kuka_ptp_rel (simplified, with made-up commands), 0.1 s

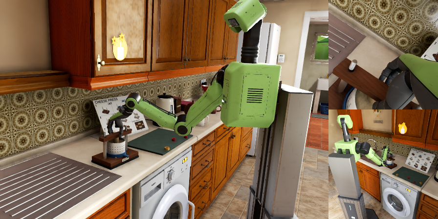R joints 31 19 88 -88 30, 616 -340 148, 0 1 -100, 82 -57 0, 45, tips 15 17 125, 24 77 125, 6 77 125, -10 40 64. Torso joints 922. Base. Camera 381 1038 605, -1 -98 -22, -100 1 4

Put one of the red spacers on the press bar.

PTP_REL {A1 0.38, A2 0.08, A3 0.42, A4 -0.78, A5 -0.13}
GRIP(45.3)
